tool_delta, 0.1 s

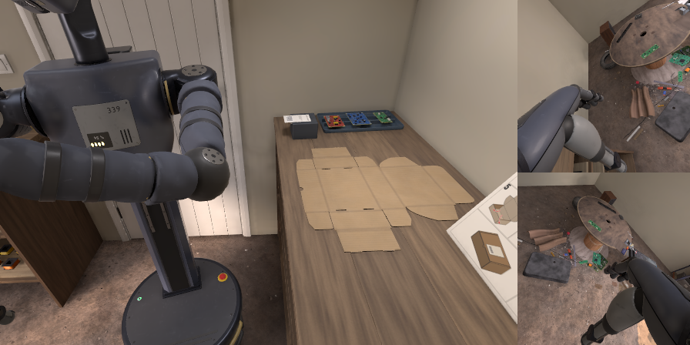R -795 391 274, 0 100 0, 26 0 -97, 96, tips 15 -12 123, 21 106 124, 4 106 125, -13 107 122, -28 104 102. L -321 328 141, 0 100 0, -26 0 97, 96, tips 15 12 123, 21 -106 124, 4 -106 125, -13 -107 122, -28 -104 102. Base. Camera 1439, -3 55 83, 100 5 0

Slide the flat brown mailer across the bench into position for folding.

R501500499500500500500 L499501499500500500500 B501500540
